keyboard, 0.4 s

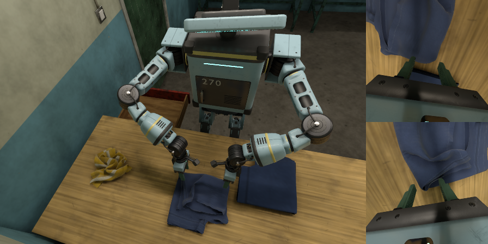R -89 1008 421, 6 98 -20, -27 -18 -95, 58. L 116 1009 375, -15 98 -14, 27 18 95, 58. Base. Camera 1893, -8 80 59, 100 10 0

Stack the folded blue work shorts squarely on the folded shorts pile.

R> d7 f28 w1 L> a2 f28 w5
